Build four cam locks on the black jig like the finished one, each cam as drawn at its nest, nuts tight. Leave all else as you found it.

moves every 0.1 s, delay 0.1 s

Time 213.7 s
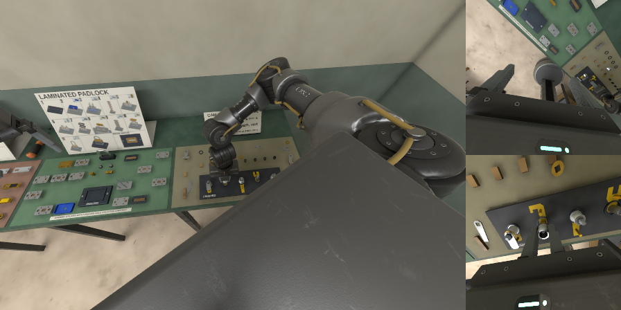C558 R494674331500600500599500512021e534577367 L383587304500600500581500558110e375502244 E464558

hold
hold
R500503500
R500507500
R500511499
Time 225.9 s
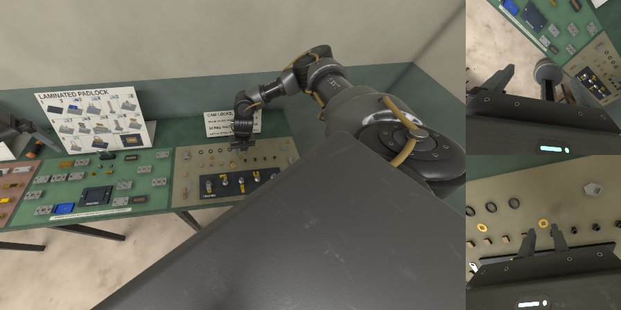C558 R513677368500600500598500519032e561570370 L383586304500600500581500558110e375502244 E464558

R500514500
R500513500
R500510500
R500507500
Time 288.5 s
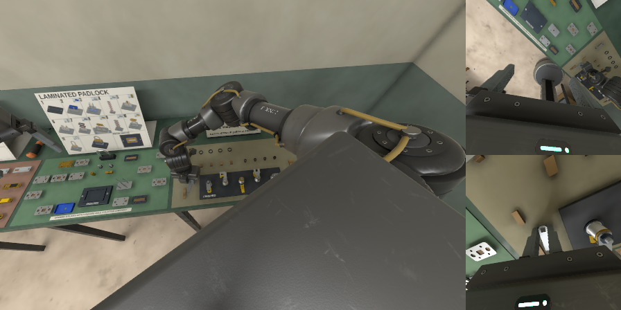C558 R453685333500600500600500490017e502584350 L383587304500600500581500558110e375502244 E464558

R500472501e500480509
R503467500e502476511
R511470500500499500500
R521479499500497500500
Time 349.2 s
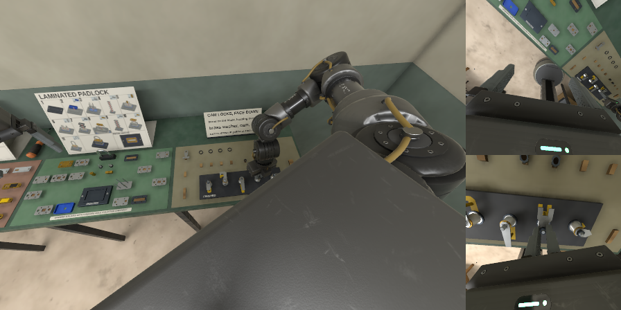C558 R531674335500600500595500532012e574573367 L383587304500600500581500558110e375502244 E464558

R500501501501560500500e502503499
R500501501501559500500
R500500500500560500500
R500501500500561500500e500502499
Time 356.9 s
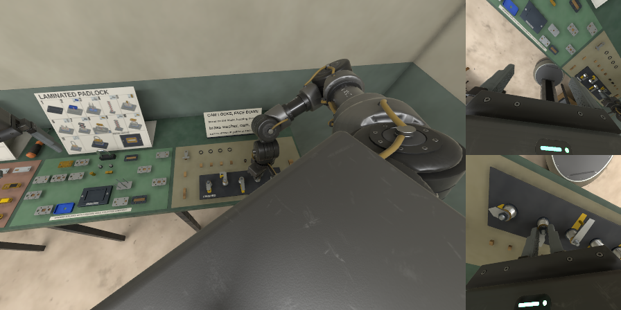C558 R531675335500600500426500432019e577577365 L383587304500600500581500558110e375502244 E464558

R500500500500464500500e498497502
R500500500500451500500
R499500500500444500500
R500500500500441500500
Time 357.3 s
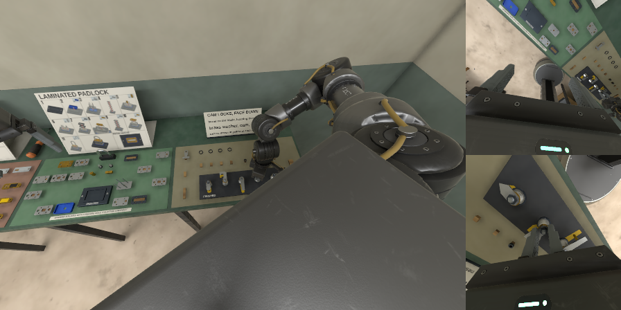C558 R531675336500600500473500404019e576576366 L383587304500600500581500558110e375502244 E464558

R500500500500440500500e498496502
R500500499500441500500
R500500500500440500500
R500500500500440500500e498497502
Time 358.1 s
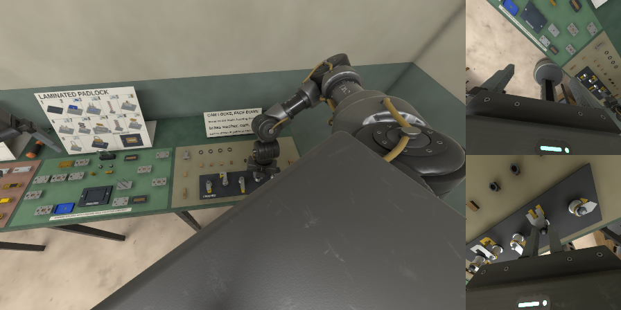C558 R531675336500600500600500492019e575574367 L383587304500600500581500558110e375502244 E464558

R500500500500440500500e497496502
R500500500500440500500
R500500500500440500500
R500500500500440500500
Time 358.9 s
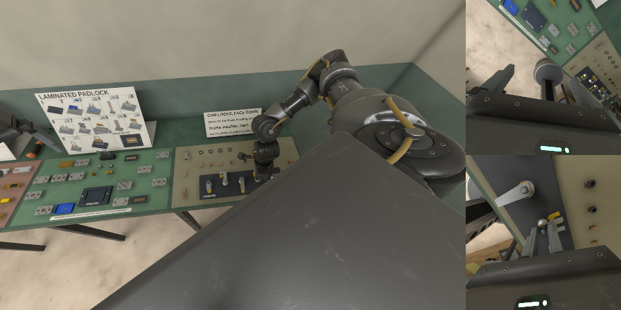C558 R531675335500600500496500600019e572572368 L383587304500600500581500558110e375502244 E464558

hold
hold
R500500500500500500500
hold
R500500500500502500500
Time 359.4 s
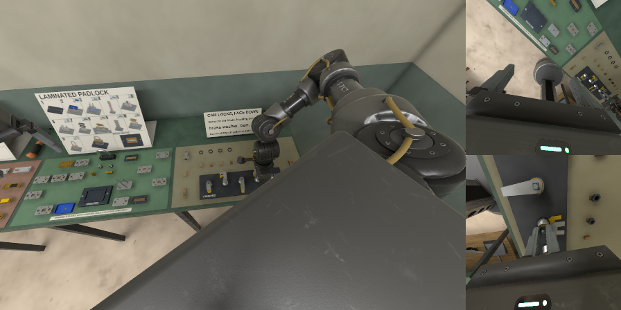C558 R531675336500600500480500598012e573572368 L383587304500600500581500558110e375502244 E464558

R500500500500512500500
R500500500500525500500e501501500
R500500500500541500500
R500501500500553500500e502501500
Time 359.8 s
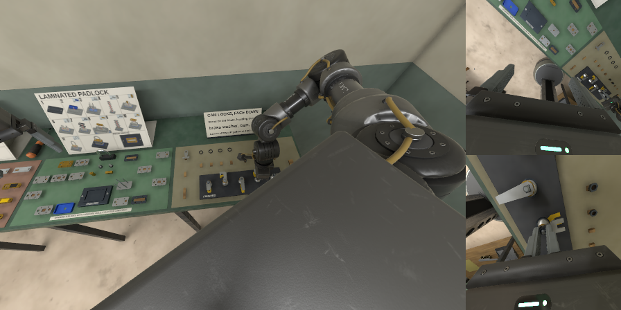C558 R531674336500600500505500600012e573572368 L383587304500600500581500558110e375502244 E464558

R500501500500559500500
R500500500500561500500
R500500500500560500500e503502499
R500501500500560500500
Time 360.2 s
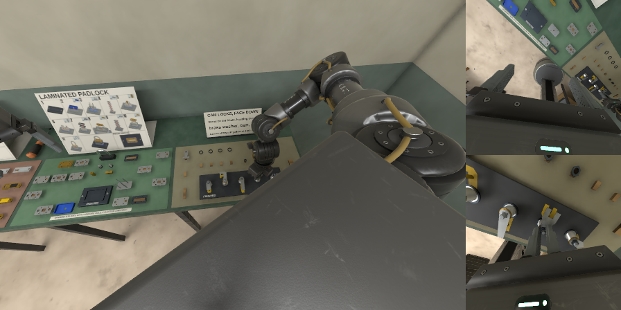C558 R531675336500600500579500561012e574573367 L383587304500600500581500558110e375502244 E464558

R500501500500560500500
R500501500501561500500e502502500
R500501500501560500500
R500501500500559500500
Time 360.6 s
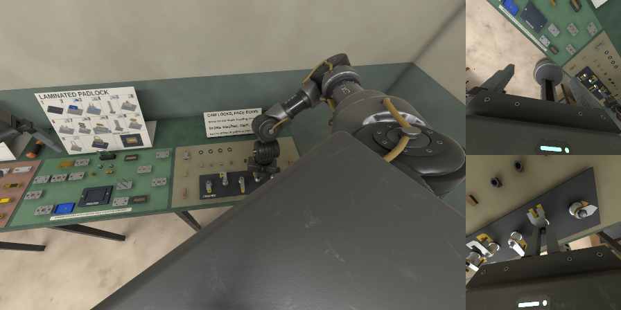C558 R531675336500600500597500477012e575574367 L383587304500600500581500558110e375502245 E464558

R500501501500560500500e502502499
R500501501500558500500
R500501500500548500500
R500500500501537500500
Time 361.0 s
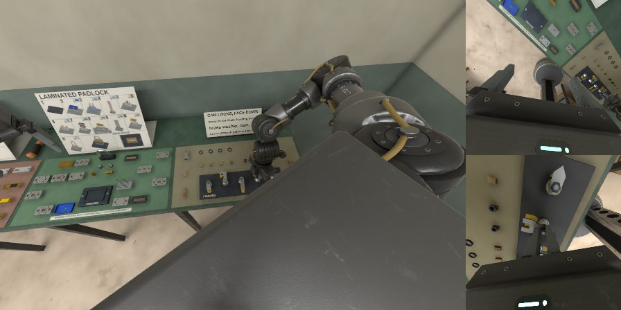C558 R531675336500600500547500412012e576575366 L383587304500600500581500558110e375502244 E464558

R500501500500533500500
R500501501500534500500e500500500
R500501501500535500500
R500501500501535500500
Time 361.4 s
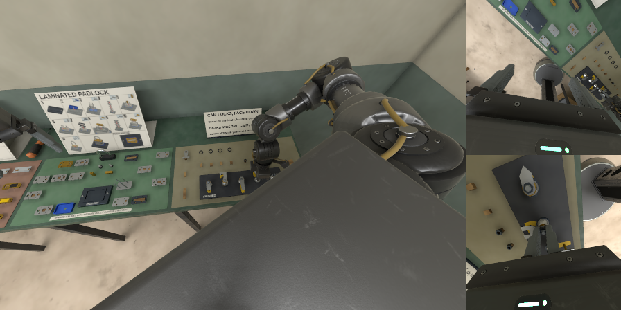C558 R531675336500600500499500400012e576576366 L383587304500600500581500558110e375502244 E464558

R500501500500536500500
R500501500500533500500
R500501501500521500500
R500500500500509500500
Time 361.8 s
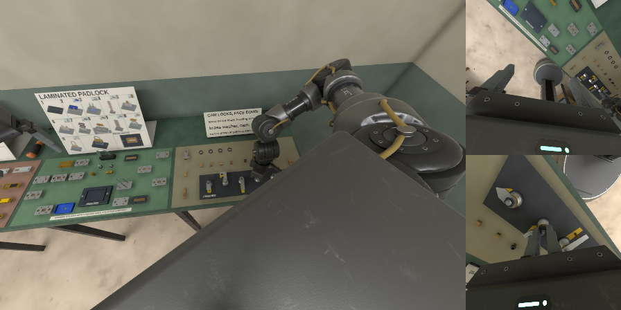C558 R531675335500600500453500412014e577577365 L383587304500600500581500558110e375502244 E464558

hold
hold
R500500500500489500500e498497502
R500500500500479500500
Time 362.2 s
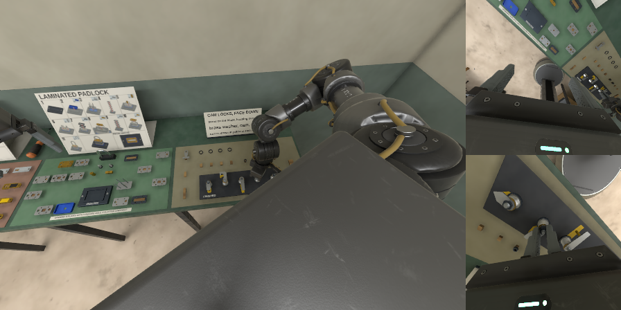C558 R531675335500600500451500413014e577577365 L383587304500600500581500558110e375502244 E464558

R500500500500475500500
R500500500500476500510
R500500500500485500507
R500500500500494500500
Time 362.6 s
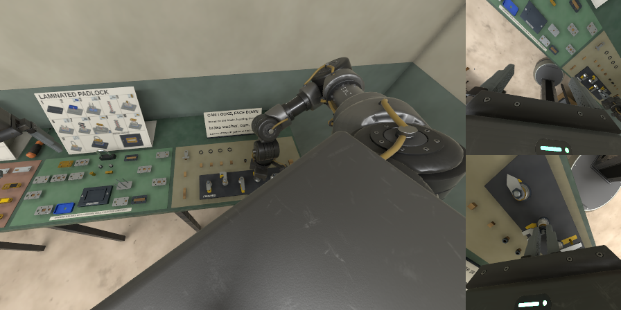C558 R531675335500600500483500401013e576576366 L383587304500600500581500558110e375502244 E464558

hold
hold
hold
R501495501500496500504
R500489503500490500500
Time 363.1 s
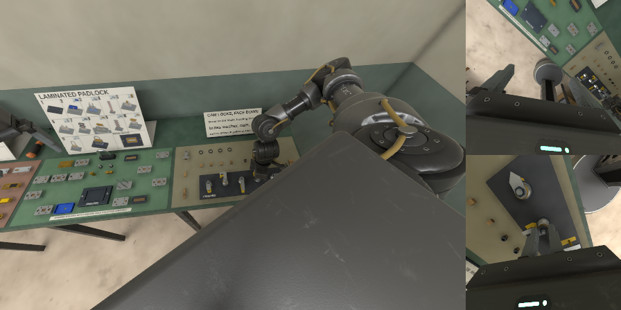C558 R531675335500600500486500401020e576576366 L383587304500600500581500558110e375502244 E464558

R500486511500478500500
R499487520500465500500e506484503
R499492526500455500500e506485502
R499497530500449500500e505488501
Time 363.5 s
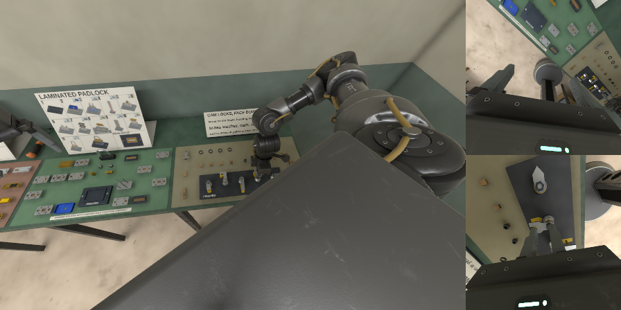C558 R531670340500600500517500401024e578571367 L383587304500600500581500558110e375502244 E464558

R500500531500446500500e505489501
R500500530500446500500e504491501
R499501530500447500500e501491502
R499503529501449501500
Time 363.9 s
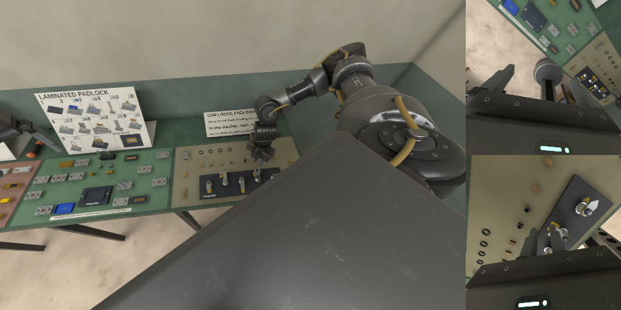C558 R531669354500600499586499449024e580566367 L383587304500600500581500558110e375502244 E464558

R499509522501455501500
R500515514500465500500
R500515507500477500500
R500511502500487500500
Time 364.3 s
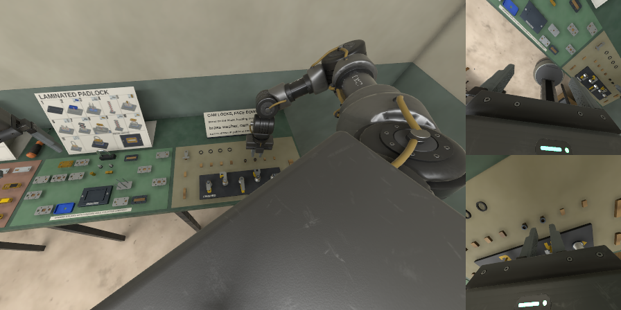C558 R530673362500600500600500502024e579566368 L383587304500600500581500558110e375502244 E464558

R500505500501495500500
hold
R500500499500500500500
hold
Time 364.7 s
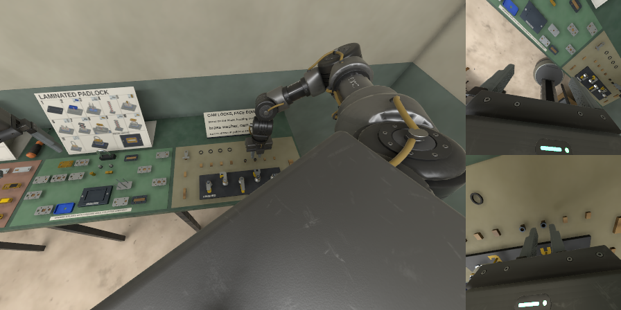C558 R530676363500600500599500514024e578568367 L383587304500600500581500558110e375502244 E464558

hold
R500506500
R500512500500499500500
R501514500
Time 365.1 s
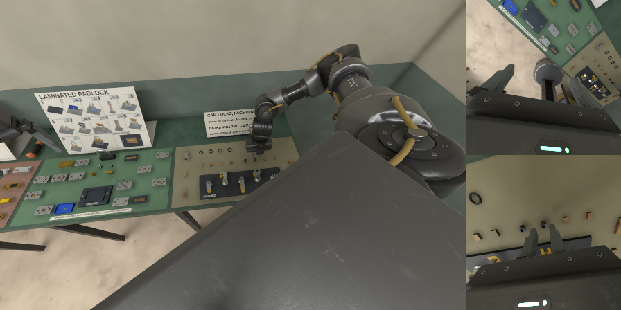C558 R530678363500600500599500514024e578568367 L383587304500600500581500558110e375502244 E464558

R500513500
R500510500
R500506500
R500502500
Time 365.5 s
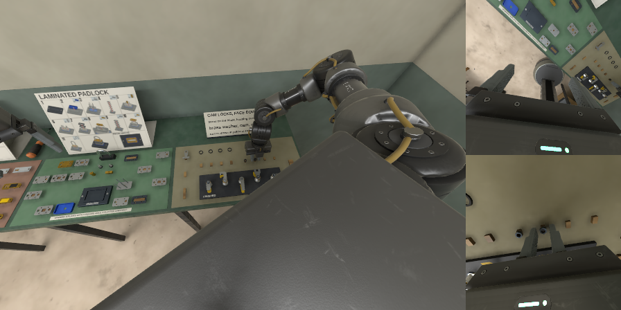C558 R530683363500600500599500515024e576572367 L383587304500600500581500558110e375502244 E464558

hold
R500500500500500500476
R500500500
hold
hold
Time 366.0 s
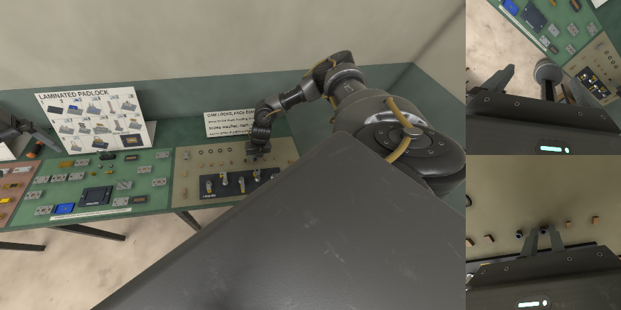C558 R530683363500600500599500515016e576572367 L383587304500600500581500558110e375502244 E464558

hold
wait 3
R500492500
R500483500500499500500e503486503
R500475499500494500500
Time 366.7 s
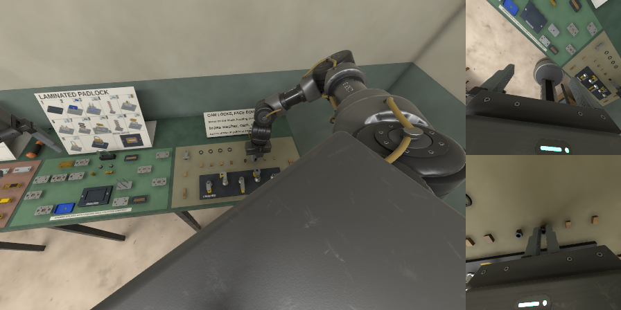C558 R530682363500600500599500515012e576571367 L383587304500600500581500558110e375502244 E464558

R499471497500487500500
R494475491500470500500
R490483484500454500500
R488492480500445499500
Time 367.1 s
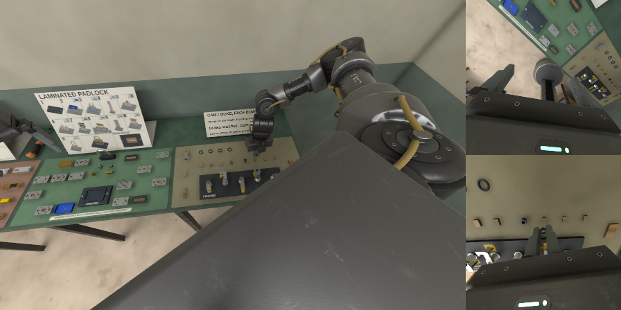C558 R529670361500600500589500545012e577563369 L383586304500600500581500558110e375502244 E464558

R488497479500443500500e481496505
R488500480500443500500
R488500481500443500500
R489500481499443500500
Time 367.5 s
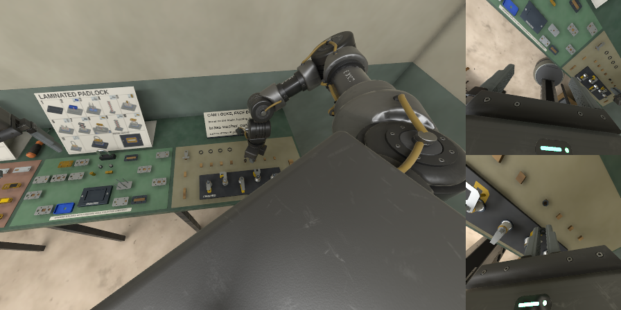C558 R524669353500600500535500594012e571562370 L383587304500600500581500558110e375502244 E464558

R489500481499443500500
R489500481500443500500
R488500480500443500500e482508501
R488500480500444500500
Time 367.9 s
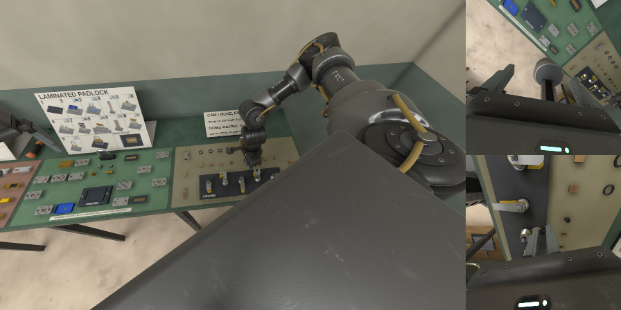C558 R519669344500600500445500583012e560564371 L383587304500600500581500558110e375502244 E464558

R488500479500446500500
R489500481500454500500
R490500483500464500500
R493502489500476500500
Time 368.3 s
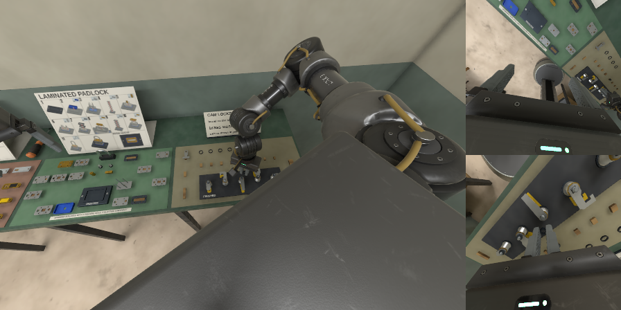C558 R514669336500600500403500525012e551567371 L383586304500600500581500558110e375502244 E464558

R496505494500485500500
hold
R500501500500498500500
hold
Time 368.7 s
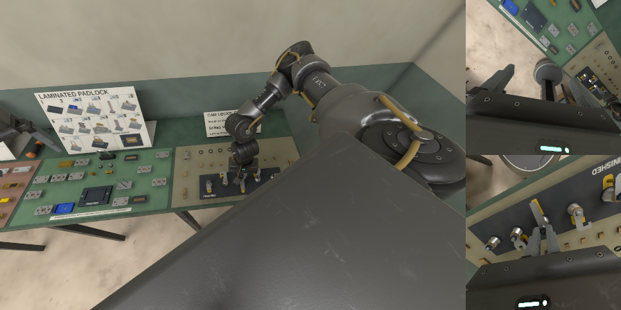C558 R512670333500600500400500506012e549568371 L383586304500600500581500558110e375502244 E464558

hold
R500502500
R500504500
R500504500
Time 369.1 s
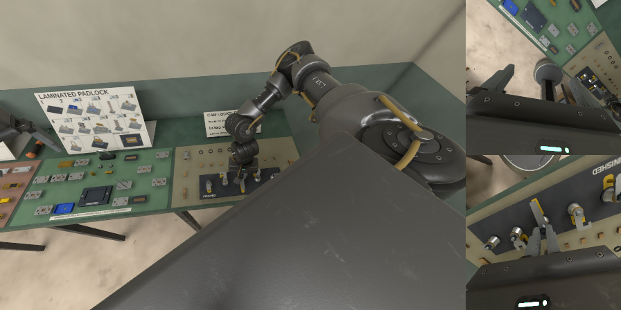C558 R512670333500600500400500505012e549568371 L383586304500600500581500558110e375502244 E464558

R501503499
R501503499
R500503500
hold
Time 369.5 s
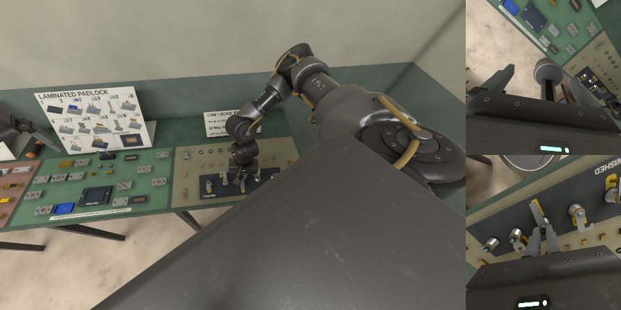C558 R512672333500600500400500506012e549570371 L383586304500600500581500558110e375502244 E464558

hold
hold
R500501500
R500503500e498499500
R500504500
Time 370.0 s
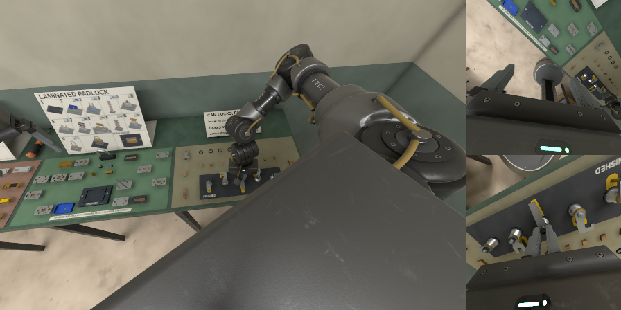C558 R512672333500600500400500506012e549570371 L383586304500600500581500558110e375502244 E464558

R500503500500502500500
R501502499500511500500
R500501500500522500500
R500501500500538500500
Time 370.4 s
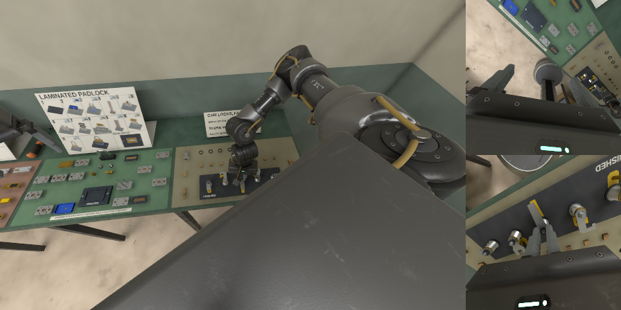C558 R512674333500600500401500512012e549571371 L383587304500600500581500558110e375502245 E464558

R500501500500552500500
R500501500500560500500e505506499
R500501500500561500500
R500501500500561500500e505505499
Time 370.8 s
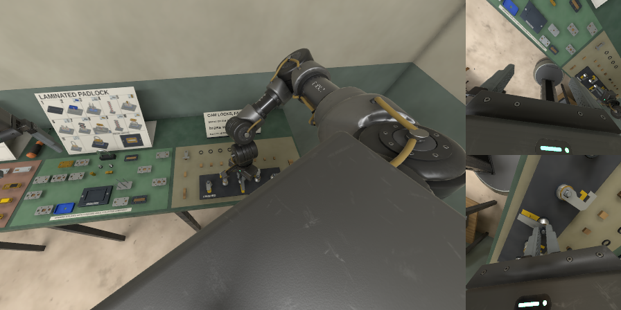C558 R512674333500600500431500572012e550572370 L383587304500600500581500558110e375502244 E464558

R500501500500561501500
R500501500500560500500e504504499
R500501500500560500500
R500501501500561500500
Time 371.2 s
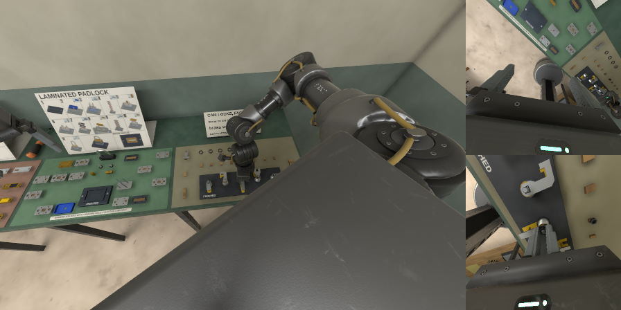C558 R512674333500600500512500599012e552574370 L383587304500600500581500558110e375502244 E464558

R500501501500561500500
R501501500500561500500e503503499
R501501500501560500500
R500501500500560500500
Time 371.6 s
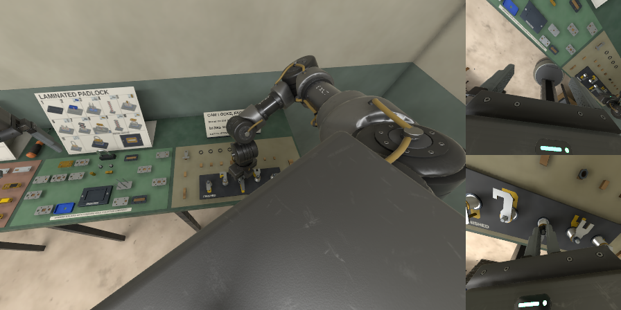C558 R512674333500600500590500544012e554577369 L383587304500600500581500558110e375502244 E464558

R500501500500560500500
R500501500500561500500
R500501500500560500500e502503499
R500501500500560500500
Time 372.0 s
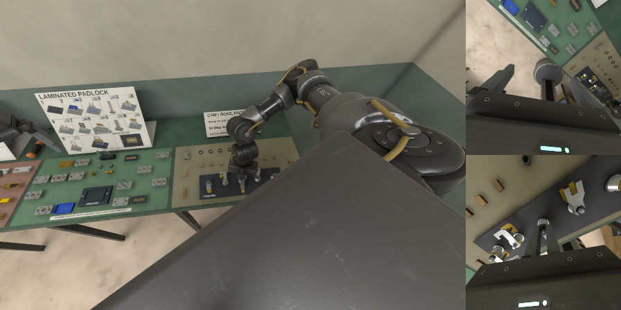C558 R512674333500600500595500468012e556579368 L383587304500600500581500558110e375502244 E464558

R500501500500560500500
R500501500500561500500
R500501500500560500500e503503500
R500501500500560500500
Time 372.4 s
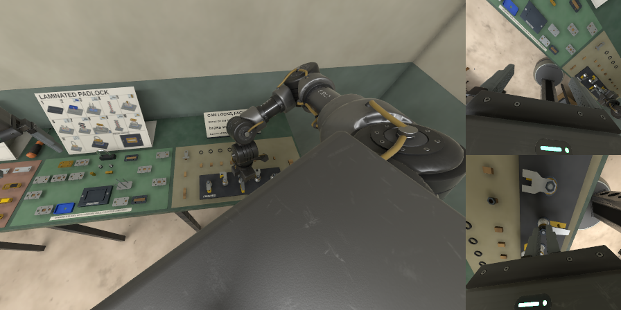C558 R513674333500600500536500407012e557580367 L383587304500600500581500558110e375502244 E464558

R500501500500557500500
R500501500500546500500
R500501501500532500500
R500501501500517500500
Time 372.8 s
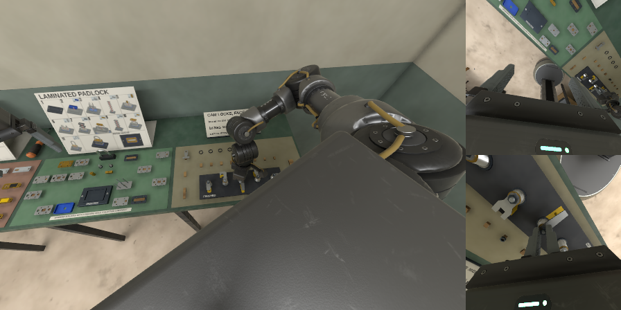C558 R513674333500600500458500409012e558582367 L383586304500600500581500558110e375502244 E464558

hold
hold
R500501501500500500510
R500501501501500500507
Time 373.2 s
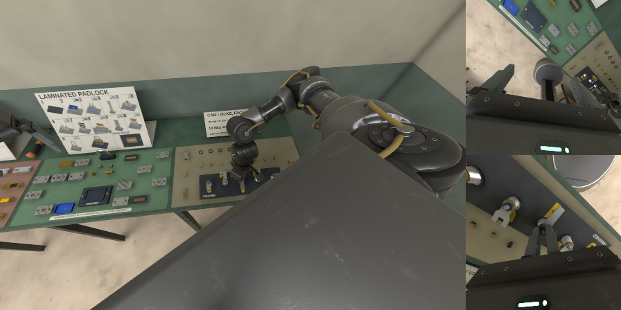C558 R512674333500600500445500416012e558582367 L383586304500600500581500558110e375502244 E464558

hold
hold
R501499499500498500500
R501499499500489500500
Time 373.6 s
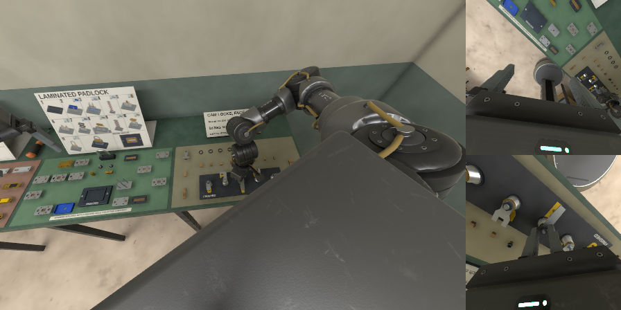C558 R512674333500600500445500416019e558582366 L383587304500600500581500558110e375502244 E464558

R500500500500478500500e498496502
R500500500500461500500
R499500500500448500500
R499500500500442500500
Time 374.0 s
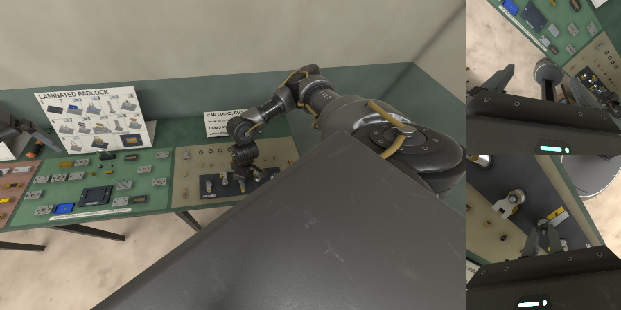C558 R513674333500600500475500403019e557581367 L383586304500600500581500558110e375502244 E464558

R500500500500441500500e497494502
R501499500500439500500
R500499500500439500500
R500500500500440500500
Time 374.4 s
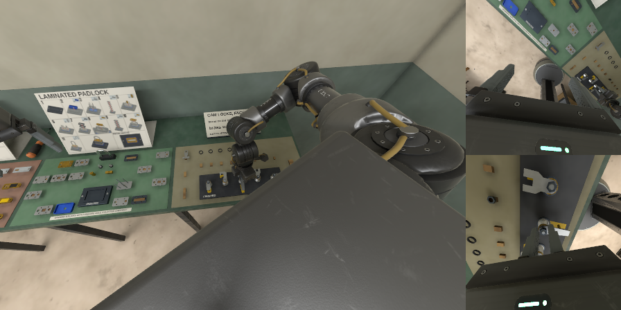C558 R512674333500600500567500426019e556579368 L383587304500600500581500558110e375502244 E464558

R500500500500441500500e496495502
R500500500500440500500
R500500500500440500500
R500500500500439500500
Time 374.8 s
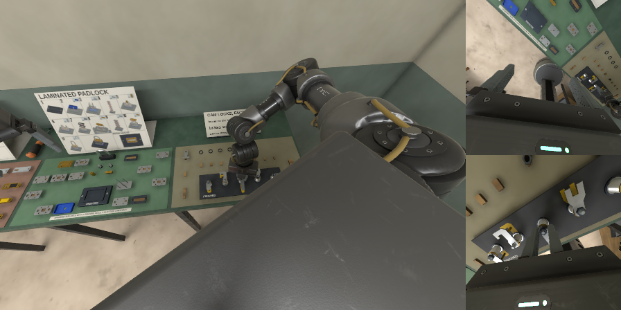C558 R513674333500600500600500492019e555578368 L383586304500600500581500558110e375502244 E464558

R500500499500440500500e495494502
R500500499500441500500
R500499500500440500500
R500499500500440500500
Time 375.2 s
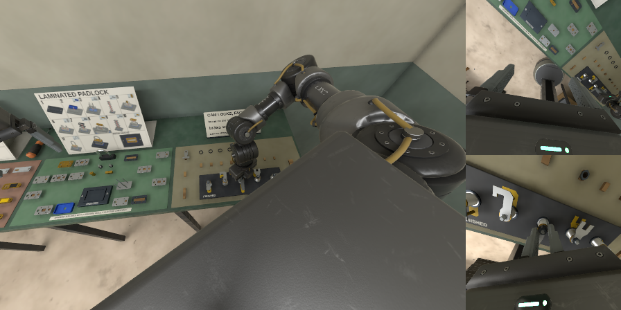C558 R512674333500600500569500573019e553576369 L383586304500600500581500558110e375502244 E464558

R500500500500440500500e496494502
R500500500500440500500
R500500500500440500500
R500500500500440500500
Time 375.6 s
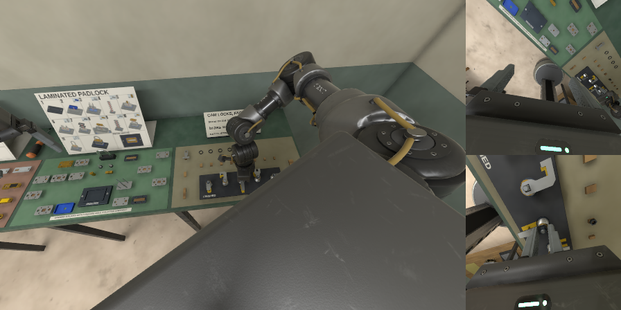C558 R512674333500600500488500599019e552574370 L383587304500600500581500558110e375502244 E464558

R500500500500440500500e495493502
R500499500500440500500
R500499500500442500500
R500500499500454500500
